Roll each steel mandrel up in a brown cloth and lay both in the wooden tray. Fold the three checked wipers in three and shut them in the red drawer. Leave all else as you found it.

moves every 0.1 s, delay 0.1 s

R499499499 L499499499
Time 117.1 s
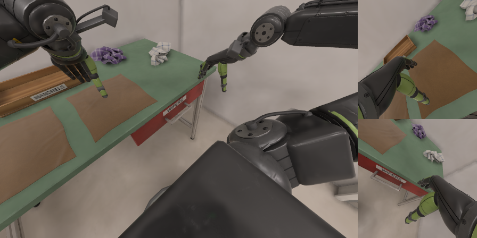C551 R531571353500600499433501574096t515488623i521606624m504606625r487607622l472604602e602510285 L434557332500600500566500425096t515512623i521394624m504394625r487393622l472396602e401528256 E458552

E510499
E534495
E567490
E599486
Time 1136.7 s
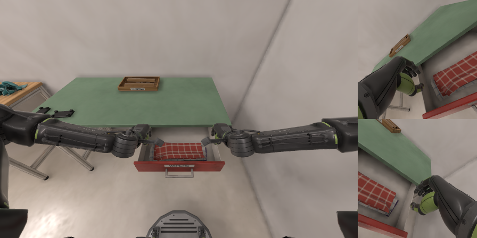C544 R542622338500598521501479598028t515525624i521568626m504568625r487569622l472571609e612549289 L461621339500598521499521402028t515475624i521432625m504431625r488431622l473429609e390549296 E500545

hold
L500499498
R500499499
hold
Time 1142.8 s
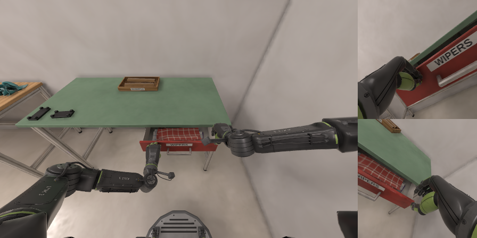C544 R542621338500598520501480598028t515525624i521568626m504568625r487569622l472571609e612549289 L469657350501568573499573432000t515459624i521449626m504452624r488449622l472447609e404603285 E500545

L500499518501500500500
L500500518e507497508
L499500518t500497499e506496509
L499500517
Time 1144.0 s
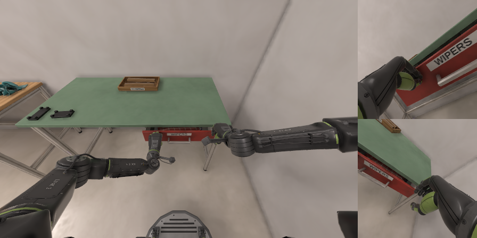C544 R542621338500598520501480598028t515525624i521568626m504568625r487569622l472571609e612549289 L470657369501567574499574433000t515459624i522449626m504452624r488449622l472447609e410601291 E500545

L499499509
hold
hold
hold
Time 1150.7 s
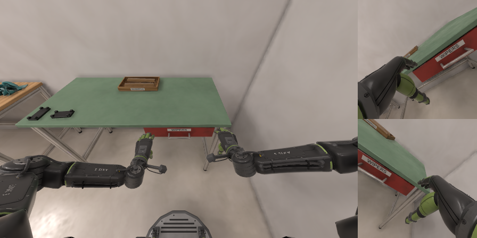C544 R548631338500592540501460592096t515488623i521606624m504606625r488606622l472604602e616562283 L462640341500584554499554416096t515512623i521397625m504394626r488394622l472396602e389588284 E500545

L499497498
hold
hold
hold
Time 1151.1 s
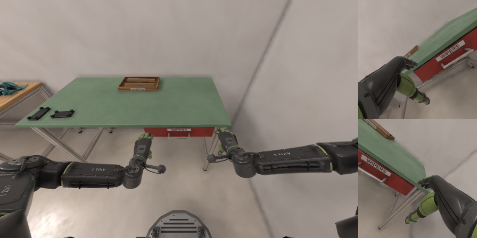C544 R549632338500591540501460591096t515488623i521606624m504606625r488606622l472604602e616562283 L461639340500585553499553415096t515512623i521397625m504394626r488394622l472396602e388587283 E500545

hold
hold
hold
hold
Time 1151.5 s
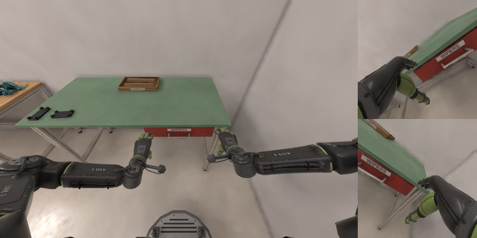C544 R549632338500591541501459591096t515488623i521606624m504606625r488606622l472604602e616562283 L461639340500585553499553415096t515512623i521397625m504394626r488394622l472396602e388587283 E500545

done
